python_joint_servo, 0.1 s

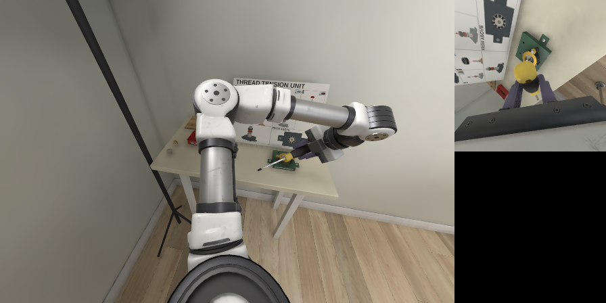R joints -12 117 90 109 91 105 -36, 667 -251 123, 46 34 -82, -70 -43 -58, 33. Torso joints 537. Base. Head 1 42. Camera 254 2 495, 74 2 -67, 2 -100 0
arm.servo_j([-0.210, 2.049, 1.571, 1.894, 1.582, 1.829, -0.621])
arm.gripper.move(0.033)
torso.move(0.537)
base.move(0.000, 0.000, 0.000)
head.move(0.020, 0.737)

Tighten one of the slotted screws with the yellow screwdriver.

arm.servo_j([-0.260, 2.068, 1.541, 1.934, 1.632, 1.800, -0.744])
arm.gripper.move(0.000)
torso.move(0.538)
